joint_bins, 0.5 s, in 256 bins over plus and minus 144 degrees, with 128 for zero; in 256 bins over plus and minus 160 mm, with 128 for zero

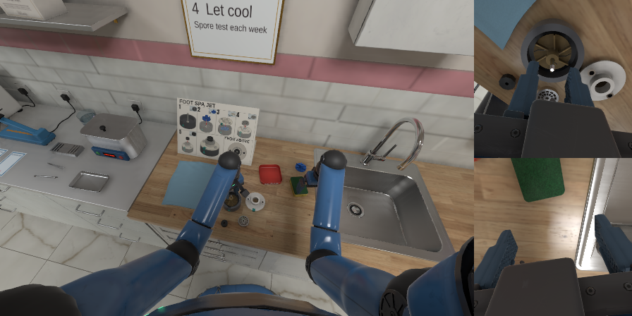R joints 16 12 102 2 -110 -16, 499 -331 114, 8 1 -100, 0 -100 -1, 94. L joints -26 20 88 0 -107 51, 505 7 94, 1 0 -100, 41 -91 0, 34. Torso joints 830. Base. Camera 106 -3 840, 62 -2 -78, -4 -100 0

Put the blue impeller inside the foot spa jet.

128 128 128 128 128 128 255 128 127 122 128 134 128 92 128 128 128 128
